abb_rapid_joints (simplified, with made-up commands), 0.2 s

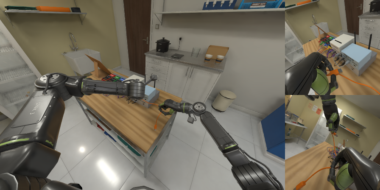R joints 46 20 -42 74 102 -56 -54, 540 22 147, 0 58 -81, 27 78 56, 0, tips 18 38 105, 20 48 108, 7 46 62, -10 44 55, -22 42 51. L joints 96 39 -97 116 46 -98 133, 534 172 244, 36 -14 -92, -61 -78 -12, 4, tips 18 -33 107, 18 -58 109, 6 -45 63, -10 -43 56, -22 -42 51. Torso joints 468. Base. Head 16 39. Camera 107 24 628, 75 21 -63, 27 -96 0
T_ROB_R: MoveAbsJ [46.0,20.4,-42.3,74.4,102.2,-55.6,-54.2], v10, fine, tool0;
T_ROB_R: g_MoveTo 0.0;
T_ROB_R: Set_thumb [18.4,38.0,105.3];
T_ROB_R: Set_index [19.7,48.1,107.6];
T_ROB_R: Set_middle [6.7,45.6,62.0];
T_ROB_R: Set_ring [-9.8,43.7,55.3];
T_ROB_R: Set_little [-22.2,41.6,50.9];
T_ROB_L: MoveAbsJ [95.7,39.4,-96.5,116.0,45.6,-97.8,132.8], v10, fine, tool0;
T_ROB_L: g_MoveTo 3.7;
T_ROB_L: Set_thumb [17.8,-33.2,106.8];
T_ROB_L: Set_index [18.1,-58.4,108.7];
T_ROB_L: Set_middle [6.5,-45.3,62.8];
T_ROB_L: Set_ring [-9.8,-42.7,56.2];
T_ROB_L: Set_little [-21.7,-41.8,51.2];
Set_torso [468.5];
Set_base [0.0,0.0,0.0];
Set_head [15.6,39.0];

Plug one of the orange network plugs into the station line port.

T_ROB_R: MoveAbsJ [44.6,19.7,-41.0,73.6,102.3,-52.8,-55.3], v60, fine, tool0;
T_ROB_R: g_MoveTo 0.2;
T_ROB_R: Set_thumb [18.9,46.2,101.1];
T_ROB_R: Set_index [21.8,38.0,100.4];
T_ROB_R: Set_middle [6.7,45.6,61.9];
T_ROB_R: Set_ring [-10.0,43.0,56.0];
T_ROB_R: Set_little [-21.9,41.5,51.1];
T_ROB_L: MoveAbsJ [90.7,38.7,-98.7,112.4,39.7,-97.4,145.1], v300, fine, tool0;
T_ROB_L: g_MoveTo 0.0;
T_ROB_L: Set_thumb [20.4,-54.2,93.2];
T_ROB_L: Set_index [23.2,-37.6,94.3];
T_ROB_L: Set_middle [6.5,-45.2,63.3];
T_ROB_L: Set_ring [-9.8,-42.3,56.5];
T_ROB_L: Set_little [-21.4,-41.8,51.2];
Set_torso [467.1];
Set_base [-0.1,-0.1,0.0];
